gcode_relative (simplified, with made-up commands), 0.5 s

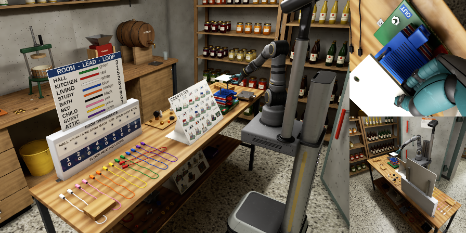R 451 -233 233, 100 0 -10, -10 -1 -100, 0, tips 13 34 103, 17 44 105, 5 44 105. Base. Camera -319 1436 823, 55 -71 -44, -80 -60 -4

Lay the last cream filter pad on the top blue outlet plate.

G91 G1 X3.1 Y-0.4 Z-37.6 A-2.4 B0.4 C-0.4 S0.0
